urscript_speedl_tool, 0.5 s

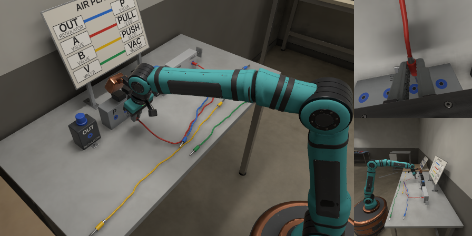R -169 774 820, -24 95 19, -62 0 -78, 12. Camera 1697, 0 69 72, 100 1 0

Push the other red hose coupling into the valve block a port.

speedl(in_tool([0.000, -0.002, 0.001, 0.00, 0.01, 0.01]), a=5)
rq_move(254)
